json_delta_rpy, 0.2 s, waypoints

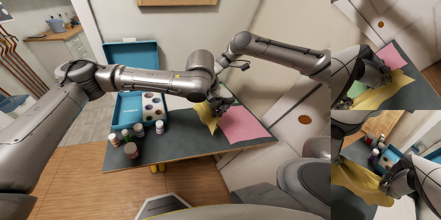R 545 -294 188, 0 2 -100, 3 100 2, 0, tips 18 49 132, 26 57 135, 6 59 136, -11 53 132. L 395 -287 188, 0 -1 -100, 3 100 -1, 0, tips 18 -46 133, 27 -57 137, 6 -63 133, -11 -56 132. Base. Head -12 46. Camera 135 -20 535, 68 -14 -72, -20 -98 0

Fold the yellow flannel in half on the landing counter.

{"right": {"position": {"x": 0.7, "y": -0.2, "z": 0.2}, "rotation": {"roll": 0.2, "pitch": -0.1, "yaw": 0.3}, "thumb": {"thumb_x": 0.9, "thumb_y": 13.6, "thumb_z": -6.1}, "index": {"index_x": -2.5, "index_y": -9.4, "index_z": -4.0}, "middle": {"middle_x": 0.0, "middle_y": -6.9, "middle_z": -3.2}, "ring": {"ring_x": 0.0, "ring_y": -0.1, "ring_z": 0.0}}, "left": {"position": {"x": -0.8, "y": -0.2, "z": 0.2}, "rotation": {"roll": -0.2, "pitch": -0.3, "yaw": -0.1}, "thumb": {"thumb_x": 1.9, "thumb_y": -18.6, "thumb_z": -8.1}, "index": {"index_x": -5.8, "index_y": 17.7, "index_z": -7.2}, "middle": {"middle_x": 0.0, "middle_y": 1.6, "middle_z": -0.7}, "ring": {"ring_x": 0.0, "ring_y": 1.8, "ring_z": -0.8}}, "base": {"forward": 0.1, "left": -0.1, "turn_left": 0.0}}
